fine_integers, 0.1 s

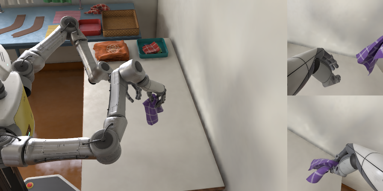R 713 16 341, 0 1 -100, 100 -10 0, 0, tips 17 41 135, 29 52 135, 6 54 136, -11 51 132. L 638 186 212, 30 -60 -74, -90 -44 0, 23, tips 15 -31 134, 25 -70 135, 6 -72 135, -11 -71 131. Base. Camera 498 -952 1288, 12 73 -68, 99 -14 2
71256,1569,34066,-23245,-21112,-108,0,1688,4115,13532,2897,5200,13506,624,5391,13637,-1114,5104,13165,63850,18576,21226,22293,-13846,8607,2343,1546,-3137,13353,2456,-7010,13483,647,-7190,13527,-1143,-7140,13126,0,0,0

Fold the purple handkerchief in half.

71267,1563,34059,-23249,-21113,-108,0,2042,6855,12379,2139,3867,12859,565,4461,13138,-1115,5098,13165,64015,18053,21692,22395,-13053,9547,1465,1646,-4137,13153,2456,-6510,13383,647,-6890,13427,-1143,-7141,13203,-1,-5,-2
